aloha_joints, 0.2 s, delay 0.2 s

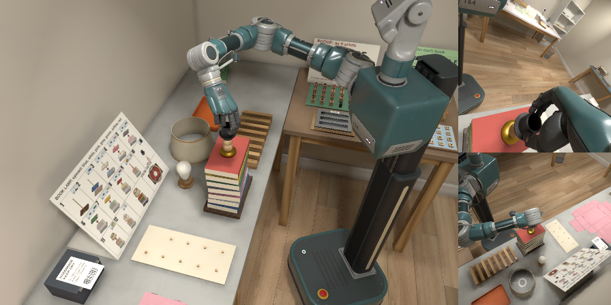R joints 101 49 -89 91 131 -84 -64, 495 -120 337, -1 0 -100, -31 95 0, 32, tips 14 22 124, 23 69 125, 6 70 125, -10 40 61, -21 39 56. Torso joints 714. Base. Camera 690 729 1054, -16 -70 -69, -97 24 -1
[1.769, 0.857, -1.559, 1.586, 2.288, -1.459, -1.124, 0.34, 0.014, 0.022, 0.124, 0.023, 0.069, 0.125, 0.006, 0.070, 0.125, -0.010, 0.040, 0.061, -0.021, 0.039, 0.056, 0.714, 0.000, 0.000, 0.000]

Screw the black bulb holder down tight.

[1.895, 1.035, -1.673, 1.916, 1.925, -1.055, -0.214, 0.17, 0.016, 0.032, 0.122, 0.023, 0.066, 0.124, 0.006, 0.065, 0.124, -0.010, 0.041, 0.058, -0.021, 0.040, 0.052, 0.715, 0.000, 0.000, 0.000]
